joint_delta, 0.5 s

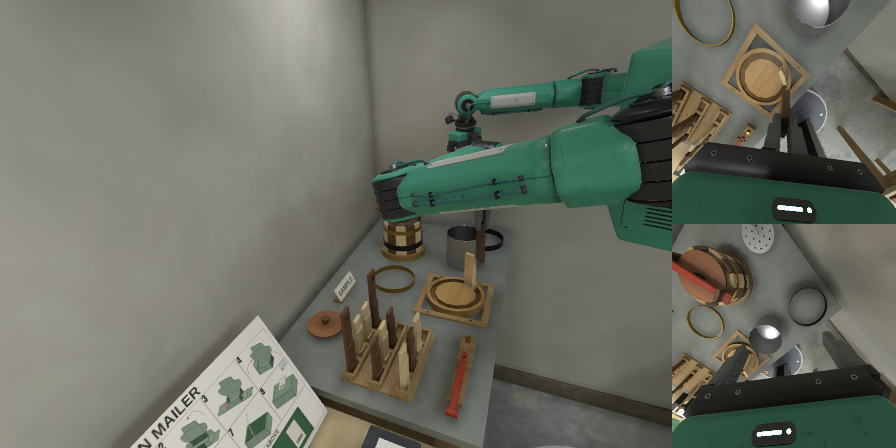R joints 78 49 -81 85 -99 89 -132, 662 -349 341, 0 -1 -100, -22 -97 1, 110. L joints 72 6 -93 97 -108 88 51, 461 -99 260, -1 0 -100, -65 -76 0, 10. Torso joints 918. Base. Camera 26 809 770, 69 -58 -44, -68 -72 -11

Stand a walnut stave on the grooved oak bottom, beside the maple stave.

L430482443424426422480490 B500500500
